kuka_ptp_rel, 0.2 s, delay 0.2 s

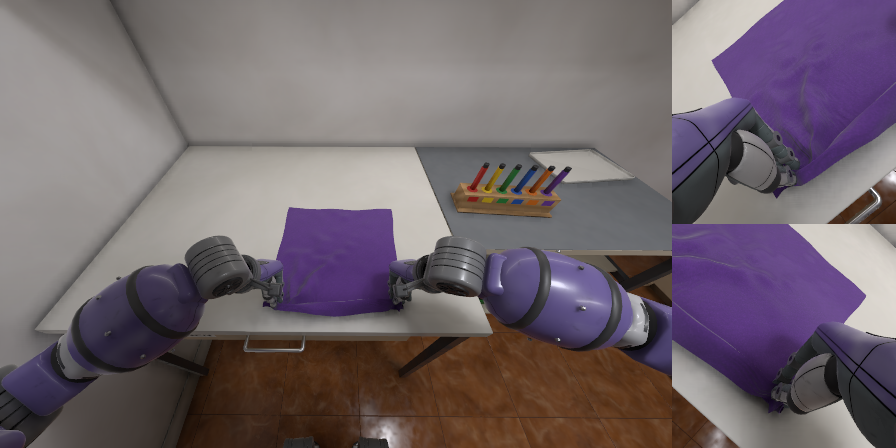R joints 62 54 -66 128 39 -77 59, 367 -141 828, -29 0 -96, 94 19 -28, 0, tips 19 47 123, 22 58 127, 4 45 125, -13 47 121. L joints 42 44 -42 128 32 -89 47, 368 141 828, -28 0 -96, -95 16 28, 0, tips 15 -39 125, 24 -51 126, 6 -51 125, -11 -43 56. Torso joints 446. Base. Head 0 49. Camera 158 0 1328, 66 0 -75, 0 -100 0

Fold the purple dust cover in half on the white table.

R: PTP_REL {A1 0.43, A2 -0.56, A3 0.18, A4 -1.11, A5 3.87, A6 -1.57, A7 -0.84}
L: PTP_REL {A1 0.40, A2 -0.45, A3 0.15, A4 -1.01, A5 3.10, A6 -2.07, A7 -0.10}
